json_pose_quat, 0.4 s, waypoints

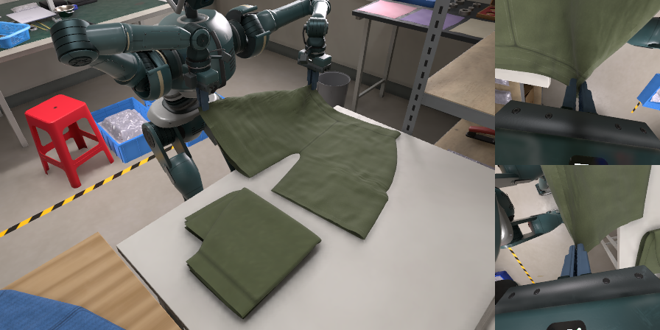R 232 -141 962, -1 -1 -100, 100 0 -1, 3. L 301 293 884, -1 0 -100, -100 0 1, 7. Base. Camera 1043 -703 1525, -58 51 -63, 69 72 -4
{"right": {"position": [0.232, -0.141, 0.962], "rotation": [0.002, -0.707, -0.707, 0.006], "gripper": 0.003}, "left": {"position": [0.301, 0.293, 0.884], "rotation": [0.003, 0.706, -0.708, -0.005], "gripper": 0.007}, "base": [0.000, 0.000, 0.000]}

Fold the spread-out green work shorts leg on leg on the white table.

{"right": {"position": [0.231, -0.142, 0.983], "rotation": [0.004, -0.704, -0.710, 0.001], "gripper": 0.005}, "left": {"position": [0.301, 0.293, 0.885], "rotation": [0.003, 0.703, -0.711, -0.005], "gripper": 0.004}}
